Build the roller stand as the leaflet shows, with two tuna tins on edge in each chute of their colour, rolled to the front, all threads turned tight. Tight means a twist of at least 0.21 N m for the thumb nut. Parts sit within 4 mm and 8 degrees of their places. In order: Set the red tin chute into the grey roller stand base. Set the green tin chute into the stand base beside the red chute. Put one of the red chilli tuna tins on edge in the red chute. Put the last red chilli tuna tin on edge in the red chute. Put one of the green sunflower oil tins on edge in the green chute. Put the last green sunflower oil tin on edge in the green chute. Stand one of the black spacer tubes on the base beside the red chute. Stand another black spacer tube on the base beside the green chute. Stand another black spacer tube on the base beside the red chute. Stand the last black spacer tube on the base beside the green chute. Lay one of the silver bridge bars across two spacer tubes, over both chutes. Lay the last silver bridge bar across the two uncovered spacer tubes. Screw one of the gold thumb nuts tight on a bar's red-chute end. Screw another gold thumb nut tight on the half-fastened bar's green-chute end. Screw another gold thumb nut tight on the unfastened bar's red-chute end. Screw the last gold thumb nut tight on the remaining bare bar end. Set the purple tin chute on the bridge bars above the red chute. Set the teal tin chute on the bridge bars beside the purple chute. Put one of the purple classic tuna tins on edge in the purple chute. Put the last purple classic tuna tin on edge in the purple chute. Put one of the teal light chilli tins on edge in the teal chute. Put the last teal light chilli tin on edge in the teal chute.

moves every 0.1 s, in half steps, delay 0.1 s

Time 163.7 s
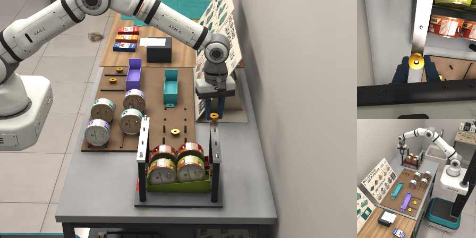C532 R521715590500600499400500498027e436621601

R500502500500606498500
R500502500500606500500
R500502500500606500500
R500502500500604498500
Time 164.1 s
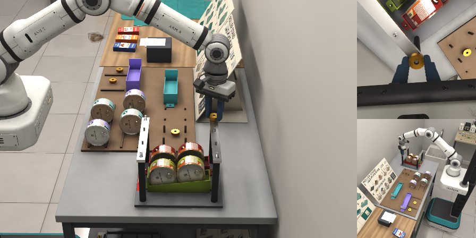C532 R521715590500600499429500570027e436621601

R500502500500604498500
R500500500500606500500
R500500500502606500500
R500500500500606498500
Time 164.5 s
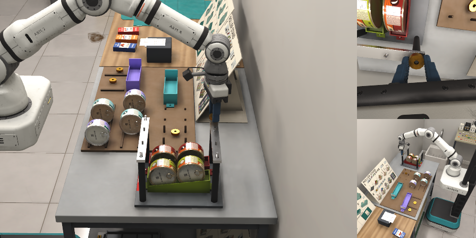C532 R521715590499600499500501600027e436622601

R500500500500606498500
R500500500500606500500
R500500500500606500500
R500500500500606498500
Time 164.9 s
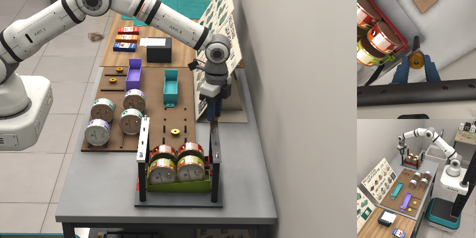C532 R521715590499600500571501570027e437622600

R498500500500604498500
R498502500500604498500
R498502500502606498500
R498502500502606500500
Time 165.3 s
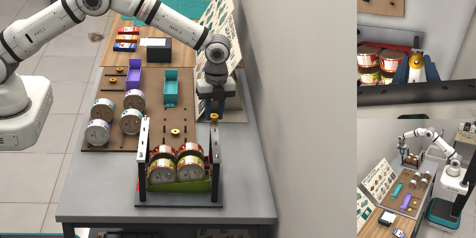C532 R521715590500600500600500499027e436621600

R498500500500606500500
R498500500500606500500
R498500500500606500500
R498500500500606500500
